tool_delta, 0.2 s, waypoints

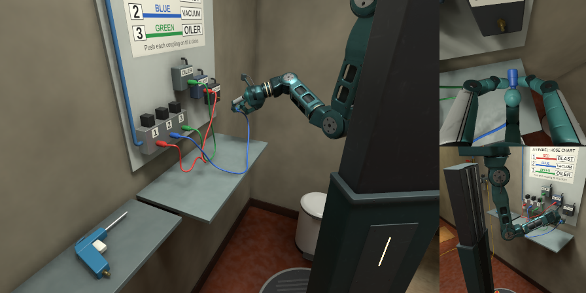R 69 345 1021, -58 68 46, 81 37 46, 20, tips 0 -15 147, 15 9 152, 18 -11 99. Base. Camera 502, -1 45 89, 100 2 0

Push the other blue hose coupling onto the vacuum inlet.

R525487488500481481485t500514492i481489488m500500500 B500500500
